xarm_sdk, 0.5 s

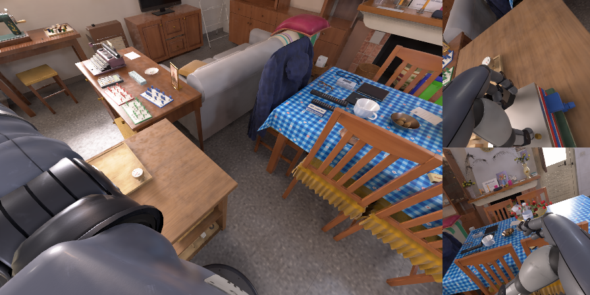R 408 -453 528, 61 63 -48, 78 -59 22, 96, tips 15 -12 123, 21 106 124, 4 106 125, -13 107 122, -28 104 102. L -29 496 134, 0 0 -100, -100 3 0, 38, tips 15 -11 124, 16 -85 125, 6 -44 74, -10 -40 66, -22 -39 59. Base. Head 35 51. Camera 113 42 748, 52 36 -77, 57 -82 0
right.set_servo_cartesian([407.9, -452.7, 527.8, 155.6, -58.2, 73.9])
right.set_gripper_position(850)
right.move_thumb(14.9, -12.0, 123.1)
right.move_index(21.1, 105.6, 124.2)
right.move_middle(3.9, 106.3, 125.3)
right.move_ring(-12.5, 106.7, 121.6)
right.move_little(-28.2, 104.3, 102.2)
left.set_servo_cartesian([-29.5, 496.1, 134.0, -179.8, -0.1, -91.8])
left.set_gripper_position(339)
left.move_thumb(14.8, -11.2, 124.3)
left.move_index(16.1, -85.2, 125.2)
left.move_middle(6.5, -43.8, 73.8)
left.move_ring(-9.6, -40.2, 65.7)
left.move_little(-21.6, -38.9, 59.2)
base.move(0.0, 0.0, 0.0)
head.move(34.6, 50.8)

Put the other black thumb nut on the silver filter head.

right.set_servo_cartesian([407.3, -451.8, 528.3, 155.6, -58.2, 74.0])
left.set_servo_cartesian([-38.2, 523.7, 134.0, -180.0, -0.1, -81.6])
left.set_gripper_position(302)
left.move_thumb(14.8, -11.3, 124.4)
left.move_index(14.0, -77.6, 125.1)
left.move_middle(5.7, -43.9, 73.5)
left.move_ring(-9.7, -40.1, 65.3)
left.move_little(-21.4, -39.0, 58.9)
base.move(-0.1, 0.0, 0.0)
